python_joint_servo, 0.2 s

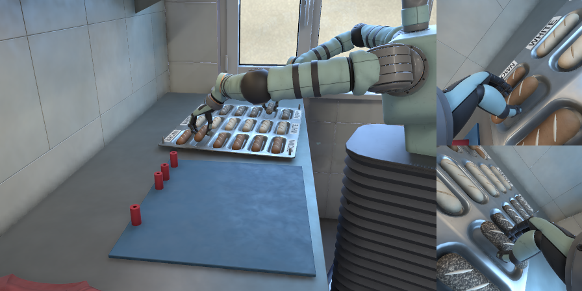R joints 82 71 -87 98 71 -41 56, 597 -248 799, 0 0 -100, 95 32 0, 25, tips 13 20 105, 18 58 105, 3 58 106. L joints 85 39 -77 70 69 -78 100, 686 143 800, 0 -1 -100, -96 -29 0, 26, tips 13 -20 105, 18 -58 105, 4 -58 105. Torso joints 177. Base. Camera -24 1175 1270, 49 -78 -39, -85 -52 -1
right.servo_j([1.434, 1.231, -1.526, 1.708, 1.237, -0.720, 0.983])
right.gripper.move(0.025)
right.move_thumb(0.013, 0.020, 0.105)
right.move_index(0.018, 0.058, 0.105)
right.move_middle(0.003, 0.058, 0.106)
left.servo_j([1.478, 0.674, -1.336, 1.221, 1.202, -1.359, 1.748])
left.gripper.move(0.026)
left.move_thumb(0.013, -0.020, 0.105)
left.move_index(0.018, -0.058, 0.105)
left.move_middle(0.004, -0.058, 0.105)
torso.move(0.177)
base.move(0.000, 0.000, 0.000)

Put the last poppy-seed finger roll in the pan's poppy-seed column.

right.gripper.move(0.010)
right.move_thumb(0.013, 0.023, 0.104)
right.move_index(0.017, 0.056, 0.104)
right.move_middle(0.003, 0.057, 0.105)
left.servo_j([1.478, 0.677, -1.336, 1.225, 1.202, -1.361, 1.750])
left.gripper.move(0.012)
left.move_thumb(0.013, -0.023, 0.104)
left.move_index(0.018, -0.057, 0.105)
left.move_middle(0.004, -0.058, 0.106)
base.move(0.000, 0.000, -0.001)
